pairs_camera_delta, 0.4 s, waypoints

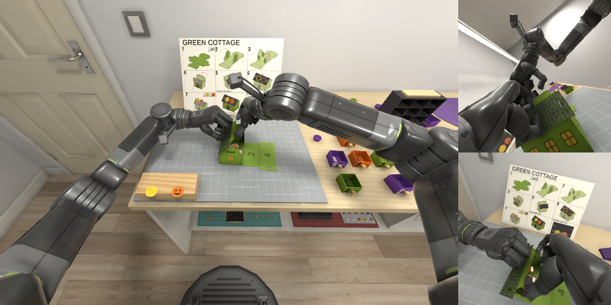R 23 -83 541, -44 55 71, 10 -75 65, 38, tips 15 10 116, 15 82 114, 6 44 75, -10 40 66, -22 39 60. L 4 -62 569, 78 46 42, -62 47 64, 0, tips 16 -26 106, 20 -35 72, 6 -43 75, -10 -40 66, -21 -39 60. Base. Head 0 45. Camera 493, 0 -65 -76

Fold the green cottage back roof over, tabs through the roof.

R: position x=-13 y=+0 z=+2 rotation rx=-0.1 ry=+0.8 rz=-0.7 grip=-4 thumb thumb_x=+0 thumb_y=+3 thumb_z=-6 index index_x=+0 index_y=-1 index_z=-3 middle middle_x=+0 middle_y=-1 middle_z=-1 ring ring_x=+0 ring_y=-1 ring_z=+0 little little_x=+0 little_y=+0 little_z=+0 | L: position x=+1 y=+1 z=+1 rotation rx=+0.0 ry=+0.0 rz=+0.1 grip=+1 thumb thumb_x=+0 thumb_y=+1 thumb_z=+1 index index_x=+0 index_y=+0 index_z=+0 middle middle_x=+0 middle_y=-1 middle_z=+0 ring ring_x=+0 ring_y=+0 ring_z=-1 little little_x=+0 little_y=+0 little_z=+0 | base forward=+0 left=+0 turn_left=+0.0 | head pan=+0.1 tilt=+0.0
